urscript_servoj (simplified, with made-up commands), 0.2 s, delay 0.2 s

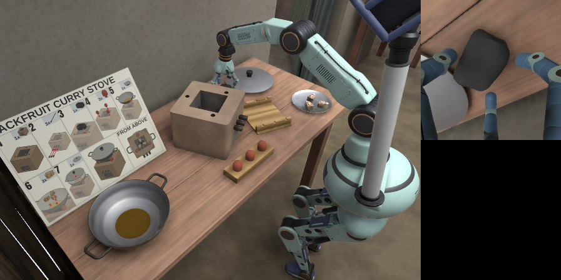R joints 13 44 60 5 62 -30, 621 -141 48, 7 2 -100, 97 25 8, 78, tips 0 -56 147, 38 22 147, -36 21 146. Torso joints 191. Base. Camera 14 1025 899, 37 -64 -68, -87 -50 0
servoj([0.2336, 0.7715, 1.0459, 0.0924, 1.0791, -0.5183])
rq_move(114)
set_thumb([0.000, -0.056, 0.147])
set_index([0.038, 0.022, 0.147])
set_middle([-0.036, 0.021, 0.146])
set_torso([0.191])
set_base([0.000, 0.000, 0.0000])

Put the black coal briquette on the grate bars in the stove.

servoj([0.2347, 0.7812, 1.0527, 0.0972, 1.0609, -0.5213])
rq_move(131)
set_index([0.032, 0.018, 0.147])
set_middle([-0.030, 0.018, 0.146])
set_base([0.000, 0.000, -0.0001])
